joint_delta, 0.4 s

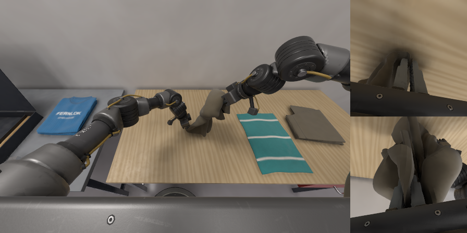R joints 98 49 -88 126 -72 -11 132, 522 -218 1102, 40 29 -87, -58 82 0, 9. L joints 68 -5 -92 52 -58 -8 62, 567 -84 827, 6 -33 -94, 98 18 0, 7. Torso joints 808. Base. Head 0 52. Camera 126 0 1497, 62 0 -79, 0 -100 0

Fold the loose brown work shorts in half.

R500501501501501499501496 L513507513525479494517495 B500500500
